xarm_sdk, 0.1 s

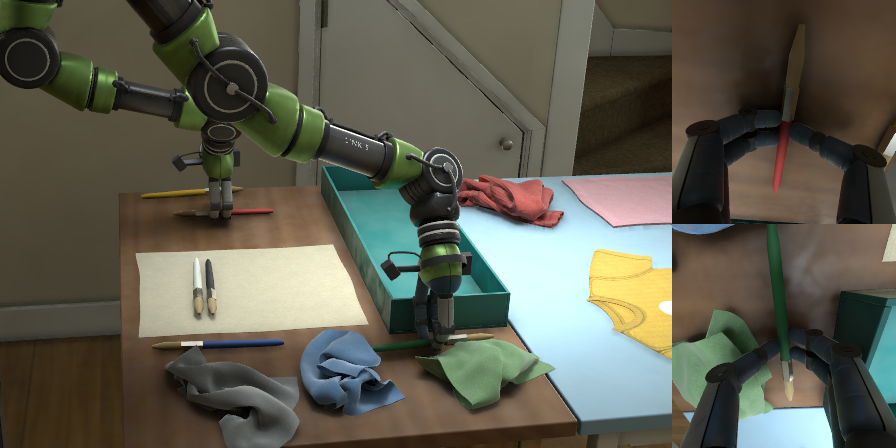R 610 -234 28, 0 0 -100, -5 100 0, 8, tips 0 -12 145, 12 13 146, -12 13 146. L 336 312 3, 0 0 -100, -5 100 0, 7, tips 0 13 128, 12 -11 130, -12 -11 130. Base. Camera 193 -1543 788, 18 90 -39, 98 -18 4
right.set_servo_cartesian([610.3, -234.4, 27.5, 179.8, 0.1, -176.9])
right.set_gripper_position(51)
right.move_thumb(0.0, -12.2, 144.5)
right.move_index(11.5, 12.5, 146.3)
right.move_middle(-11.5, 12.5, 146.3)
left.set_servo_cartesian([335.8, 312.1, 2.8, -179.9, -0.2, -177.3])
left.set_gripper_position(46)
left.move_thumb(0.0, 13.0, 128.2)
left.move_index(11.5, -11.1, 130.2)
left.move_middle(-11.5, -10.9, 129.9)
base.move(0.0, 0.0, 0.0)

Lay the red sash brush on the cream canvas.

right.set_servo_cartesian([610.7, -234.3, 35.8, 179.8, 0.1, -176.9])
right.set_gripper_position(0)
right.move_thumb(0.0, -7.5, 142.7)
right.move_index(11.5, 9.0, 144.7)
right.move_middle(-11.5, 8.9, 144.7)
left.set_servo_cartesian([335.4, 312.5, 5.7, -179.9, -0.3, -177.3])
left.set_gripper_position(0)
left.move_thumb(0.0, 10.6, 127.3)
left.move_index(11.5, -8.5, 128.9)
left.move_middle(-11.5, -9.1, 128.9)
base.move(0.0, -0.1, 0.0)
